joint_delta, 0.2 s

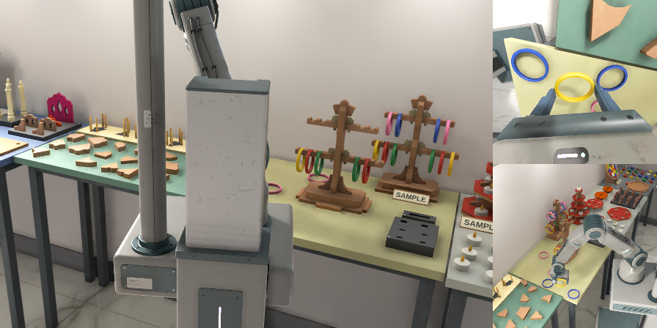R joints -34 39 -25 119 9 26 98, 488 55 64, 2 -21 -98, 100 -4 3, 76. Torso joints 513. Base. Camera -1018 -86 692, 93 6 -36, 8 -100 4

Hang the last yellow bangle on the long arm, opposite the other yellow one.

R641397574568533472370496 B500500500
